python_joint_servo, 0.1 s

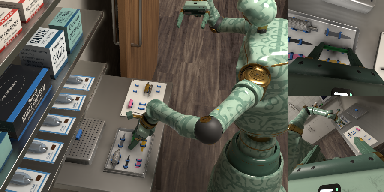R joints 67 34 -16 123 -108 106 -28, 407 -93 324, 4 88 -48, 96 -16 -21, 110. L joints 107 74 -118 114 -141 62 46, 517 392 12, 47 7 -88, 14 -99 0, 75. Torso joints 270. Camera 115 1461 1189, 24 -73 -63, -95 -32 0
right.servo_j([1.170, 0.595, -0.283, 2.149, -1.889, 1.852, -0.495])
right.gripper.move(0.110)
left.servo_j([1.871, 1.287, -2.063, 1.993, -2.465, 1.087, 0.797])
left.gripper.move(0.075)
torso.move(0.270)

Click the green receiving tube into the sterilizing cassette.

right.servo_j([1.170, 0.595, -0.281, 2.151, -1.888, 1.852, -0.493])
left.servo_j([1.879, 1.289, -2.057, 1.994, -2.451, 1.097, 0.778])
left.gripper.move(0.065)
